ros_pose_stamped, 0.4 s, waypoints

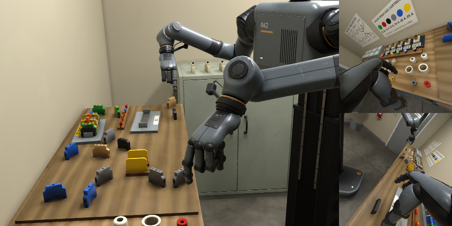R 304 -448 162, 0 -1 -100, 43 90 0, 71, tips 17 -13 122, 29 105 124, 6 44 75, -13 40 67. L 581 300 172, 0 0 -100, -95 -30 0, 48, tips 17 -2 124, 27 -90 126, 6 -44 75, -13 -40 66. Base. Camera 931 888 546, -39 -86 -33, -90 43 -5
right_pose: {position: {x: 0.3041, y: -0.4480, z: 0.1621}, orientation: {x: 0.220, y: 0.976, z: -0.003, w: 0.002}}
right_gripper: {position: 0.0707}
right_thumb: {thumb_x: 0.0168, thumb_y: -0.0129, thumb_z: 0.1219}
right_index: {index_x: 0.0290, index_y: 0.1049, index_z: 0.1235}
right_middle: {middle_x: 0.0056, middle_y: 0.0437, middle_z: 0.0748}
right_ring: {ring_x: -0.0131, ring_y: 0.0398, ring_z: 0.0665}
left_pose: {position: {x: 0.5813, y: 0.2999, z: 0.1716}, orientation: {x: 0.807, y: -0.590, z: -0.001, w: 0.001}}
left_gripper: {position: 0.0479}
left_thumb: {thumb_x: 0.0170, thumb_y: -0.0023, thumb_z: 0.1238}
left_index: {index_x: 0.0275, index_y: -0.0898, index_z: 0.1256}
left_middle: {middle_x: 0.0056, middle_y: -0.0437, middle_z: 0.0754}
left_ring: {ring_x: -0.0131, ring_y: -0.0401, ring_z: 0.0662}
base: {forward: 0.0000, left: 0.0000, turn_left: 0.000}

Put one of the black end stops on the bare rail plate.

right_pose: {position: {x: 0.3042, y: -0.4479, z: 0.1352}, orientation: {x: 0.219, y: 0.976, z: -0.003, w: 0.001}}
right_gripper: {position: 0.0644}
right_thumb: {thumb_x: 0.0168, thumb_y: -0.0089, thumb_z: 0.1229}
right_index: {index_x: 0.0280, index_y: 0.0999, index_z: 0.1245}
right_middle: {middle_x: 0.0056, middle_y: 0.0443, middle_z: 0.0746}
right_ring: {ring_x: -0.0130, ring_y: 0.0399, ring_z: 0.0664}
left_pose: {position: {x: 0.5812, y: 0.2999, z: 0.1717}, orientation: {x: 0.806, y: -0.592, z: 0.000, w: 0.003}}
left_gripper: {position: 0.0481}
left_thumb: {thumb_x: 0.0162, thumb_y: -0.0029, thumb_z: 0.1240}
left_index: {index_x: 0.0280, index_y: -0.0909, index_z: 0.1255}
left_middle: {middle_x: 0.0056, middle_y: -0.0442, middle_z: 0.0746}
left_ring: {ring_x: -0.0129, ring_y: -0.0401, ring_z: 0.0670}
base: {forward: 0.0005, left: 0.0000, turn_left: 0.000}
